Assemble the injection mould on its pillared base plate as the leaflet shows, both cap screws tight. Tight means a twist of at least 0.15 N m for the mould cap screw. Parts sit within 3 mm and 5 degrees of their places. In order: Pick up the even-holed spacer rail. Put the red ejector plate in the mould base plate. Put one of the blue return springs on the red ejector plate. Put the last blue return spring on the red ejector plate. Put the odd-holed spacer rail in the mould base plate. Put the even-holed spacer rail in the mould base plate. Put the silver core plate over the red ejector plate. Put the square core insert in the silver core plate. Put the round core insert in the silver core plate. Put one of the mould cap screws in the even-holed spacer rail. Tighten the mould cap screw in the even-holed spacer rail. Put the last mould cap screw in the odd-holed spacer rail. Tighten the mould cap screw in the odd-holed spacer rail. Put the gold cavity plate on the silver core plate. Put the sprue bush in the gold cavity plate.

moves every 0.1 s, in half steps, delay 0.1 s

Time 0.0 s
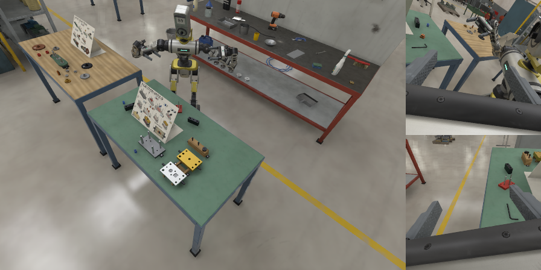C550 R413749675583523448452479415110e347785753 L529731678401511496493473596110e593782724

hold
R500496500 L500496500
R500484500e500484500 L500484500e500484500
R500468500e501468502 L500468500e500468500
R500456500e500456500 L500456500e500456500
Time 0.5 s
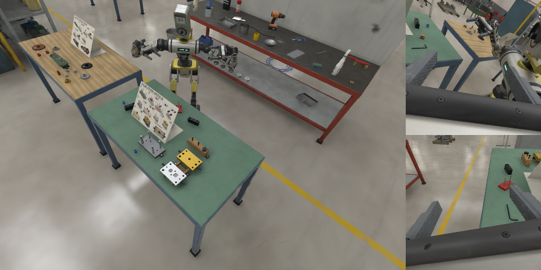C550 R413746675583523448452479415110e347784753 L529728678401511496493473596110e593780724

R500448500e497450495 L500448500e504448498
R500450500e498452496 L500450500e502452499
R500452500e499454498 L500452500e502454499
R500458500e500458500 L500458500e500458500
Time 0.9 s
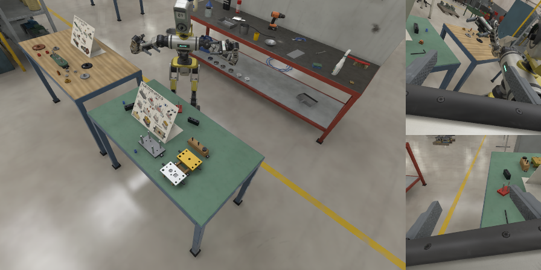C550 R413736675583523448452479415110e347773752 L529718678401511496493473596110e593770723

R500460500e501460502 L500460500e500460500
R500460500e501460502 L500460500e500460500
R500460500e500460500 L500460500e500460500
R500462500e500462500 L500462500e500462500
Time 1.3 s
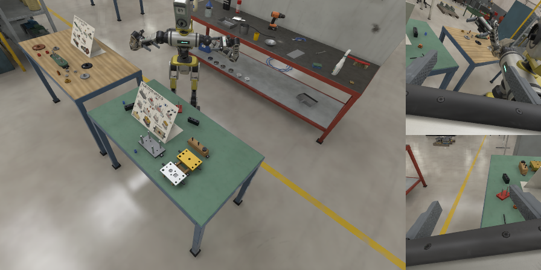C550 R413726675583523448452479415110e347762752 L529708678401511496493473596110e593759723

R500470500e504468503 L500470500e496468502
R500482500e505480506 L500484500e495482503
hold
hold
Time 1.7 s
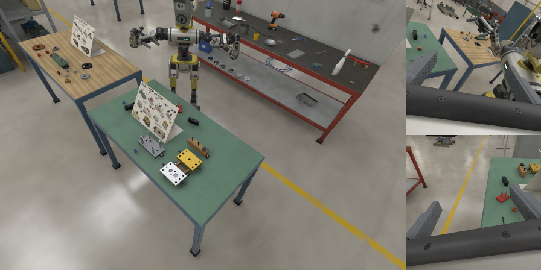C550 R413722675583523448452479415110e348758753 L529704678401511496493473596110e592755724

R500500500
hold
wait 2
R499498498501500497500
R497498495502500495500
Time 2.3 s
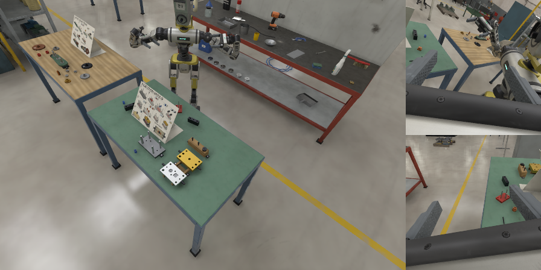C550 R413722675583523448452479415110e348758753 L529704678401511496493473596110e592755724

R496496491503500492500e503508492
R495494489506500490500e503514487
R494494487507500487500e505514484
R493494486508498485500e505516484
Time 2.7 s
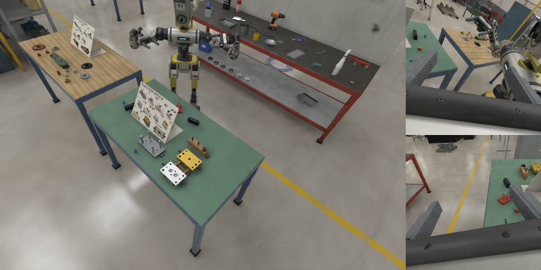C550 R412721673584519449451486414110e348759751 L529704678401511496493473596110e592755724

R493494481509498482500e507518479
R493494477512496479500e508520476
R496492475513496476500e512522470
R499492471514494475500e512522465
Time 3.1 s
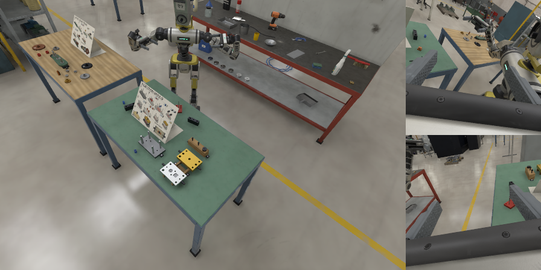C550 R411719668588509453453501412110e350764745 L529704678401511496493473596110e592755724

R503492470514492475500e513522460
R505492466516490474500e515520454
R511492463519488475500e517518449
R516494461519486475500e520516445
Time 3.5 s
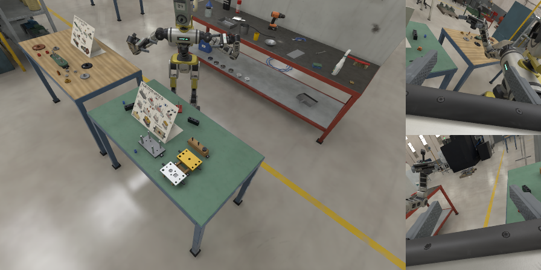C550 R412717661592497460461521410110e353768735 L529704678401511496493473596110e593755724

R526496458520484477500e521512440
R536498455521482480500e523508435
R546502453521482485500e524502432
R556510447520482490500
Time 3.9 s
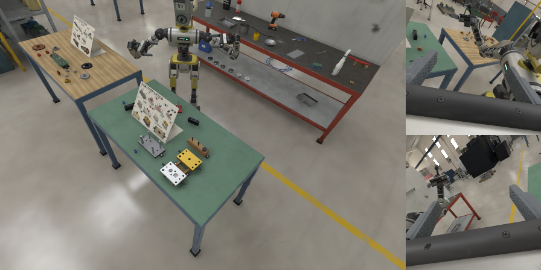C550 R418717653595489470476537410110e357770725 L529704678401511496493473596110e593755724

R569522445516484496500
R580530446515486504500
R591536450515486508500e533484432
R598538455513484513500e534478434
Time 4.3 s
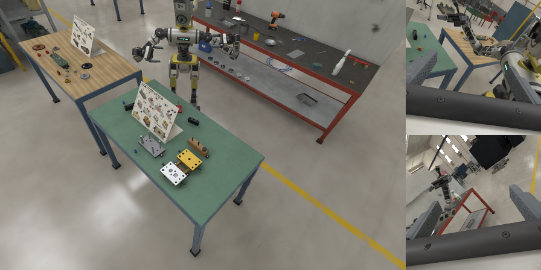C550 R434722642598491481488549413110e363769710 L529704678401511496493473596110e593755724

R601542461511486517500e536472433
R603544469511486521500e535466436
R601548474508488525500e537462439
R598552478505490529500e536454442
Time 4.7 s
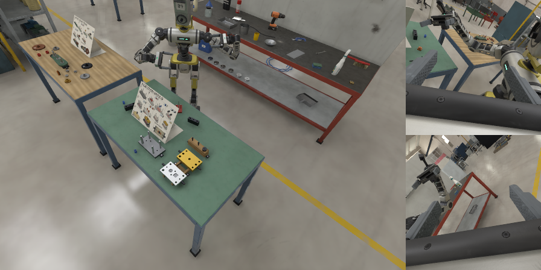C550 R456731634600506493491555417110e371763696 L529704678401511496493473596110e593755724

R591554481503490532500e536448446
R579558483500492536500e536446451
R567560482497494539500e534442456
R555560481496498540500e534442461
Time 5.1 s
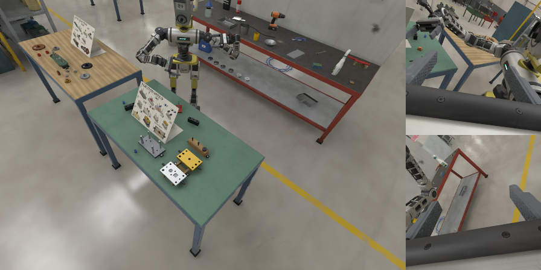C550 R474743630596530501484553417110e379753684 L529704678401511496493473596110e592755724

R541558479493500539500e532440466
R528554475490500538500e532438470
R514550470490502538500e532438475
R502544468488504538500e529446481
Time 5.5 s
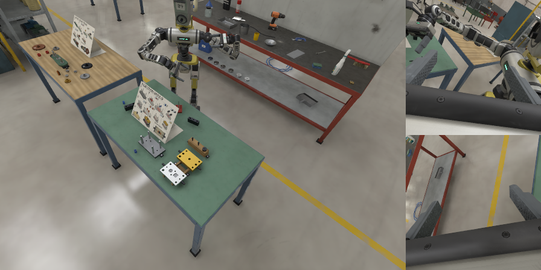C550 R483755625583556499471542414110e386740676 L529704678401511496493473596110e593755724

R494538465487504536500e525446487
R487530464488506533500e525446487
R479522462487506531500e521450494
R475516463486506530500e521460494
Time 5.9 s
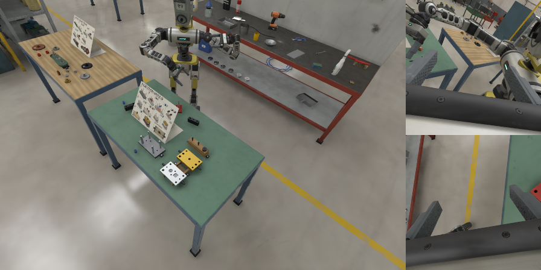C550 R480763616564576489458523412110e394726672 L529704678401511496493473596110e593755724

R473510464486506525500e520460495
R475506468488506521500e515462499
R477502471489506519500e513468500
R479498477490504516500e513478498
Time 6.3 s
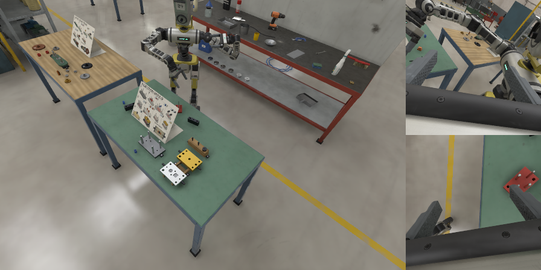C550 R475764610551584480452509413110e396720672 L529704678401511496493473596110e593755724

R481498480493504513500e509482500
R487498487495504507500
R494498492497502504500
hold
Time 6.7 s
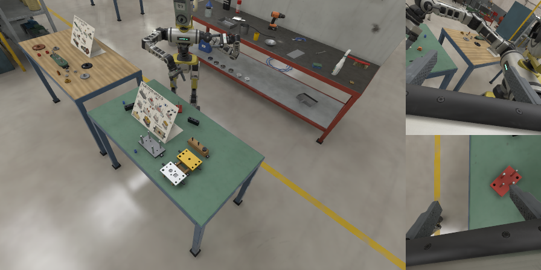C550 R472764606544586475449500414110e398716672 L529704678401511496493473596110e592755724

hold
hold
B500500504
B500500514
B500500530
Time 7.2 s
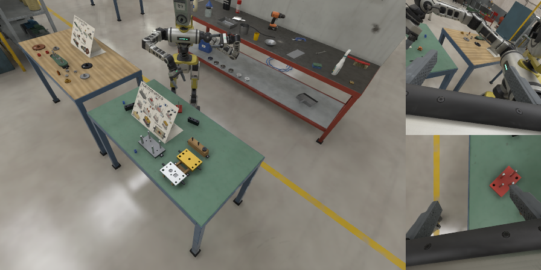C550 R474764606544587476451500413110e400716671 L530704679401511494491473596110e593755726

R503500501 L503500501 B500500545
B500500557
R503500501 L503500501 B500500566
R503500501 B500500571
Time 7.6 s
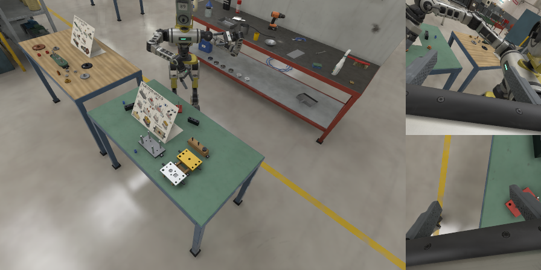C550 R498764608547587483465500406110e414716661 L542704689403511478476473593110e596755746

B500500571
B500500567
B500500561
B500500551
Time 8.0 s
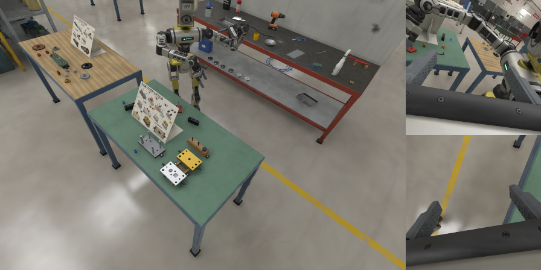C550 R525764616549587492483500401110e430716653 L553704703409511461460473587110e596755766

R499498498 B500500537
B500500522
R496500497 B503500508
L496500497 B512500500
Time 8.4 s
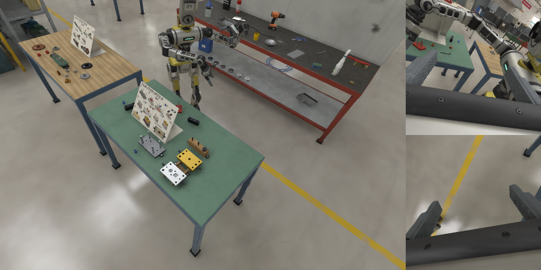C550 R538764622550587496493500400110e443716649 L558704712413511452451473583110e594755781

R498502496 B527500499
B542500500
B552500501
B557500501
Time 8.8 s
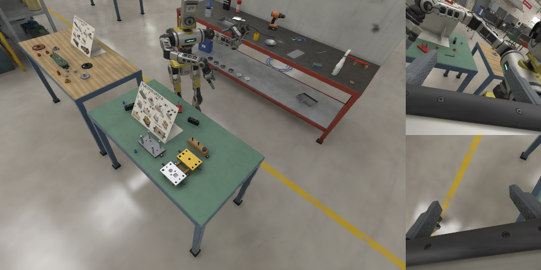C550 R543764610550587496492500400110e447716640 L563704700413511452451473583110e599755771

B557500501
B552500500
B542500500
B528500500
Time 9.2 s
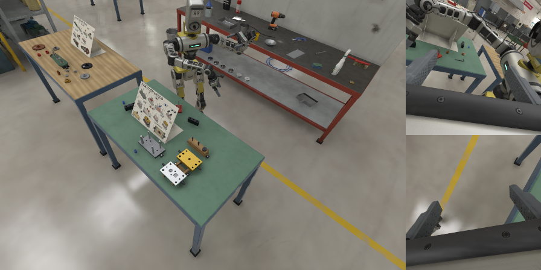C550 R554764586550587497492501400110e459716614 L574704676413511452451473583110e611755746

B512500500
L498498505 B505500492
B507500478
R496500497 B516499462
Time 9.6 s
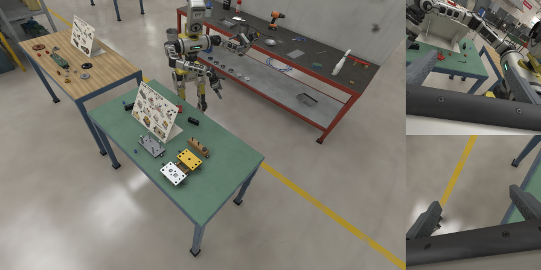C550 R554764583550587496491500400110e460716611 L575703673412511454453474584110e613755742

L500502491 B524499448
B529499437
R499500498 B531498431
B532498430
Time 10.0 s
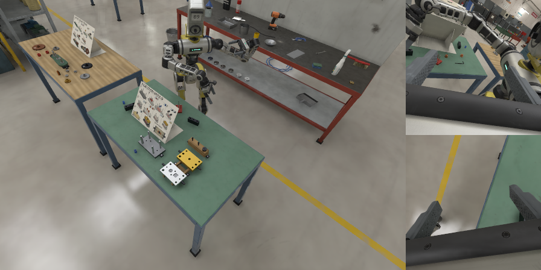C550 R531764561548587486472500404110e443716607 L569704645405511471469473591110e619754706

B530498434
B526499442
B520499454
B514499468
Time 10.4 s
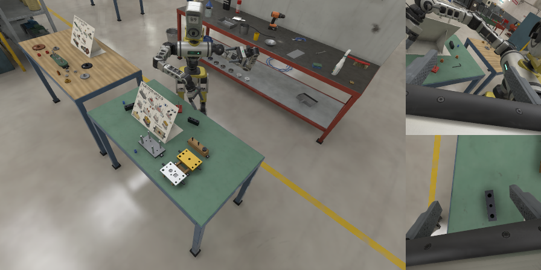C550 R506764545545587478456500410110e428716606 L559704621401511488486473595110e619754672

R504500503 B506500485
L502500504
hold
hold
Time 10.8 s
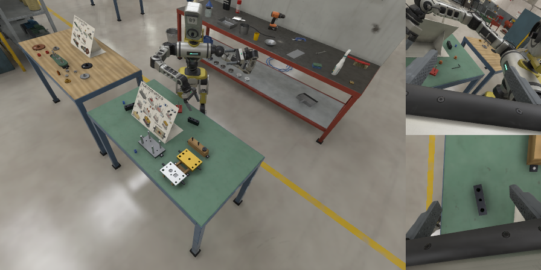C550 R503764544545587477454500411110e427716606 L557704619401511491488473596110e618755668

R499500498
hold
hold
hold
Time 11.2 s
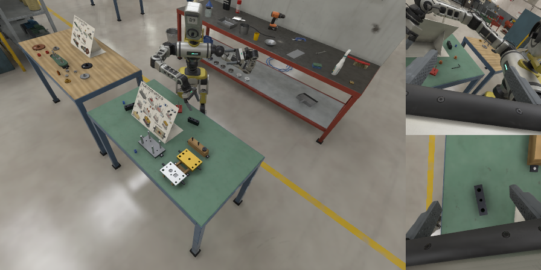C550 R503764544544587477454500411110e427716606 L557704618401511491488473596110e618755668

hold
R500522500500500500490
R499546498500500500473
R498572496
R498586496500500500483
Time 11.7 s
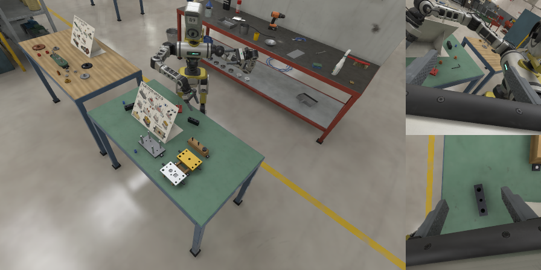C550 R503769544544587477454500411083e427718606 L557704618401511491488473596110e618755668

R499594498
R498588496498500501492
R498570496
R499550498
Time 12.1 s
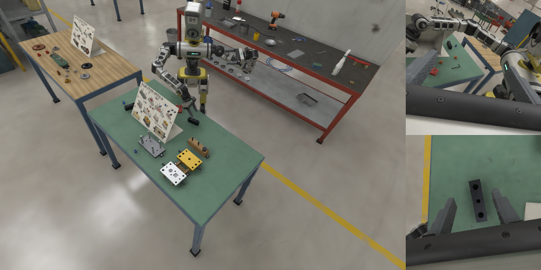C550 R503787543544587477454500411058e428728605 L557704618401511491488473596110e618755668

R499526498
hold
hold
hold
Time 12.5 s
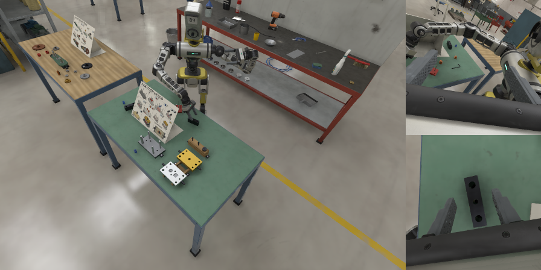C550 R503794543544587477454500411058e429732605 L557704618401511491488473596110e618755668

hold
R500514500
R500528500
R500538500
R500540500500502500500
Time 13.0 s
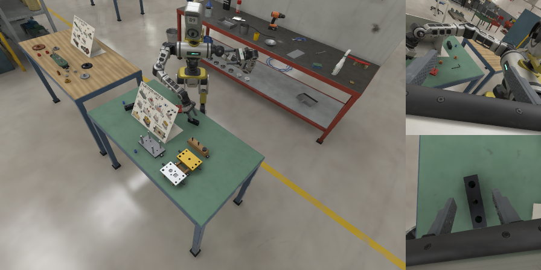C550 R503797543544587477454500411058e429733605 L557704618401511491488473596110e618755668

R500536500
R500530500
R499516498
hold
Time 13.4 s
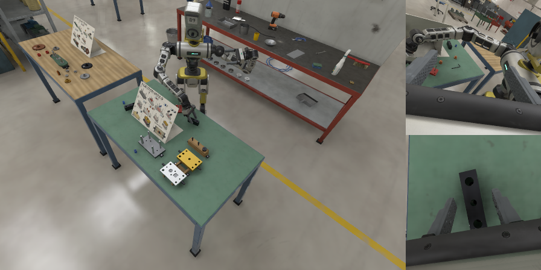C550 R503804542544587476453500412058e431737606 L557704618401511491488473596110e618755668

hold
R501500502500500500460
R500500500500500500460
R500500500500500500476
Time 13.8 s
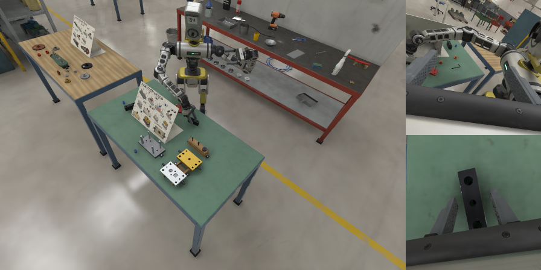C550 R503805543544587476453500412038e431738606 L557704618401511491488473596110e618755668

hold
hold
hold
R498472501 L479504484499492494500
R495446503 L454510467501484488493
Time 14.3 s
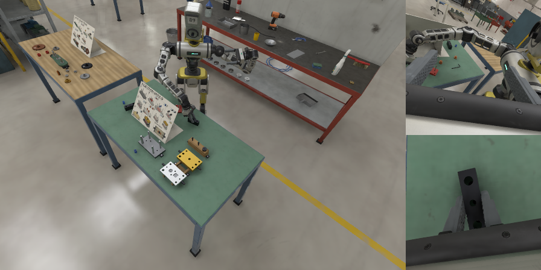C550 R503805543544587477453500412026e431738606 L557704618401511490487473596110e618755667

R483418506499504498500 L432516454501478484500
R467408519499508498500 L421524446501472479494
R449412532499512498500 L416528444502468477500
R432426543499514498500e415436527 L419532445504468478496e498456456
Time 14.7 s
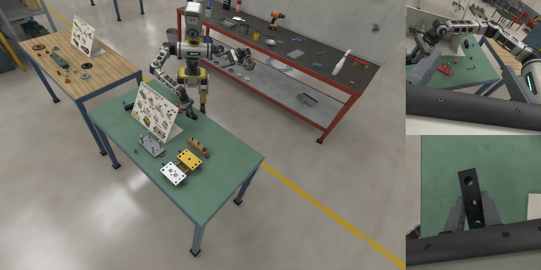C550 R496787547543587474448500414026e419726607 L539709606408527471465476590099e621743665

R423434547500516500500 L420536448504468478500e484476432
R421436548500518500500 L421540450505468479497
R420438551500518500500 L424544455507468479500
R420438551499518498500 L426548459507468479497
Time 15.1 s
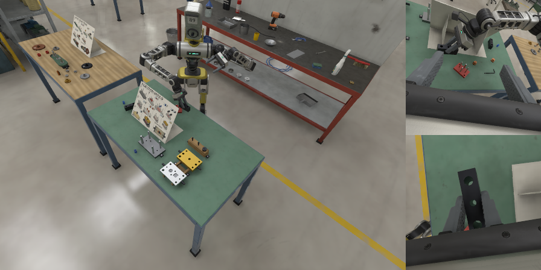C550 R480775557539587469438500422026e401715616 L523718595422543454442480579092e616738649

R421436548499518498500 L427552461510468479500
R421436548500518500500 L428556464511468481496
R420436551500518500500 L432560467513468480500
R420438551500518500500 L434564471513468480500
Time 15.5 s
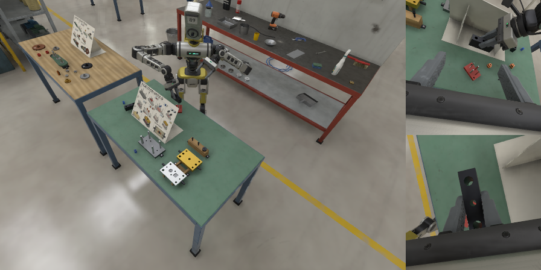C550 R463762568534587464428500431026e385710630 L508730587442557442423484562085e601735629

R420438551499518498500 L434568475513468482500
R420438549499518498500 L436574479514468484495
R420436549500518500500 L437578482517470485500
R422436550500518500500 L439580486517470485497
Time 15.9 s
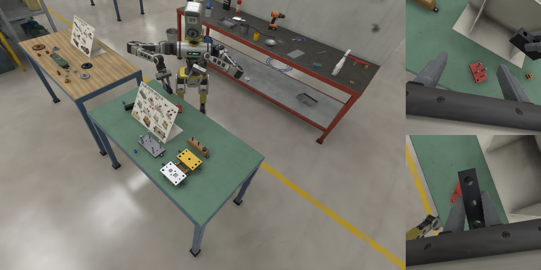C550 R448752577530586460420500440026e376711643 L495743583461568438411488544080e586735618

R422438550500520500500 L441584489517470485500
R421440548500518500500 L442588491518470487500
R433448540500514500500 L443590493519470488500
R451460531500512500500 L444590495520470490497
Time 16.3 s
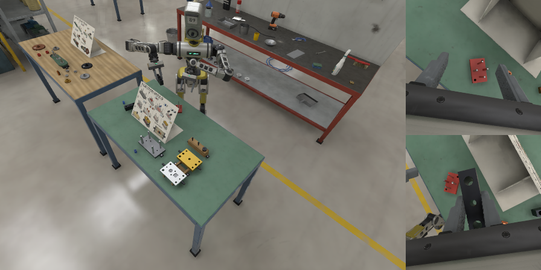C550 R431740588525587457413500451026e369715658 L483762580482580442403494521077e564738611

R475476517 L447592497521470492500
R491488504 L452588497519472493500
L462574499517476494500
L473554500512484496500
